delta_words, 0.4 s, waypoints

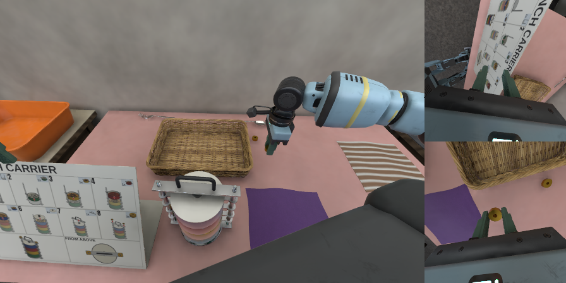R 199 433 390, -1 100 0, 8 0 100, 27. L -375 238 169, 0 100 0, -7 0 100, 32. Base. Head -18 46. Camera 1370, 0 72 70, 100 0 0

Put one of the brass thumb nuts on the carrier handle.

R left 96 up 113 near 48 tipaway 0 close 4 L right 0 B500500500
